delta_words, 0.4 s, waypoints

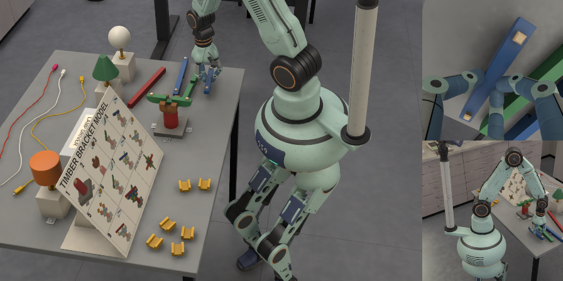R -19 1179 1612, 8 100 -1, -99 8 14, 12, tips 0 -19 147, 6 9 143, -6 10 143. Base. Camera 1225, 0 68 73, 100 1 0

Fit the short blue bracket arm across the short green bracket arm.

R left 31 up 74 near 53 cw 1 close 12t500520490i493485492m509485491
